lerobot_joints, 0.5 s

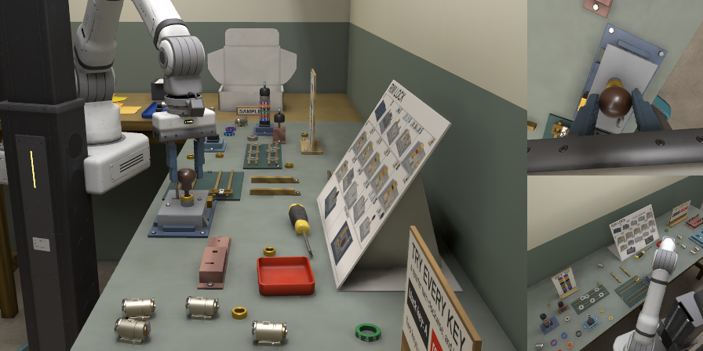R joints 131 36 89 0 55 4, -327 -445 102, 0 0 -100, -71 71 0, 41. Torso joints 439. Base. Camera -1391 -933 452, 91 28 -29, 30 -95 0
{"j1.pos": 131.0, "j2.pos": 36.2, "j3.pos": 89.4, "j4.pos": 0.1, "j5.pos": 54.5, "j6.pos": 4.1, "grip.pos": 37, "t1.pos": 438.6, "forward.pos": 0.0, "left.pos": 0.0, "turn_left.pos": 0.0}

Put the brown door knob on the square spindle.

{"j1.pos": 131.1, "j2.pos": 36.8, "j3.pos": 89.8, "j4.pos": 0.1, "j5.pos": 53.6, "j6.pos": 4.1, "grip.pos": 28, "t1.pos": 438.2, "forward.pos": 0.0, "left.pos": 0.0, "turn_left.pos": 0.0}
